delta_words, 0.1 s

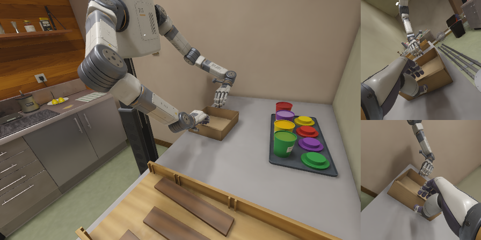R 42 435 718, 25 88 40, 48 -47 74, 31, tips 15 24 124, 21 70 125, 4 70 125, -13 70 121, -28 72 109. L 184 435 941, -25 88 -40, 48 47 74, 31, tips 15 -24 124, 21 -70 126, 4 -70 125, -13 -70 121, -28 -72 109. Base. Camera 512, -6 48 88, 99 13 0

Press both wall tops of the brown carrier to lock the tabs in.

R right 2 down 3 away 2 cw 2t500500500i500501500m500500500r500500500l500500500 L right 8 up 1 near 3 cw 2 open 1t500500500i500501500m500500500r500499500l500499500 B500500500
